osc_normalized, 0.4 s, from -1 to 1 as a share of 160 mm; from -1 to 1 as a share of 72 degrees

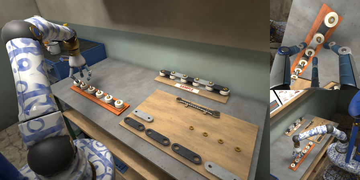R 417 406 104, 1 1 -100, 100 0 1, 52, tips 0 -34 147, 29 17 146, -29 17 147. Base. Camera 29 -342 542, 61 54 -58, 63 -78 -7

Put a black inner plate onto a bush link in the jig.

[-0.024, -0.590, 0.001, 0.000, 0.000, 0.000, 0.27, 0.000, 0.000, 0.000, 0.000, 0.000, 0.000, 0.000, 0.000, 0.000, 0.000, 0.000, 0.000]
